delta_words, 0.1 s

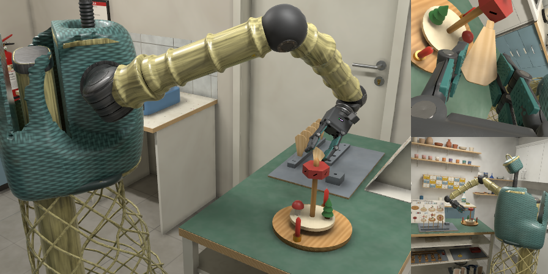R 335 601 1312, -57 55 -61, -79 -57 22, 42. Base. Camera 1667, -1 39 92, 100 2 0

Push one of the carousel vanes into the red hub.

R left 2 up 1 near 5 tipnear 1 ccw 2 close 9 B500500500
